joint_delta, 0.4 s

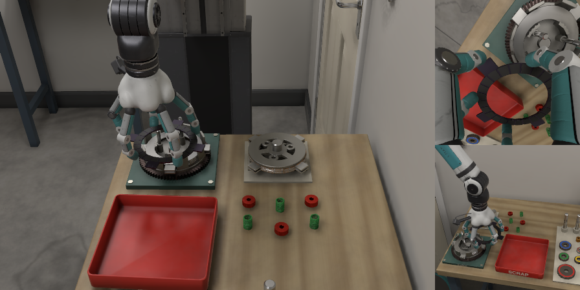R joints 4 37 109 0 34 -81, 563 -32 975, -1 0 -100, 22 98 0, 135, tips 0 -58 146, 50 -18 146, 51 68 147, -51 68 147, -50 -18 146. Torso joints 816. Base. Camera 1372 173 1562, -80 -8 -59, -7 100 -5

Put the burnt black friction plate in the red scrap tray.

R489622310498564693485t500506499i482510496m485485504r516485504l518509496
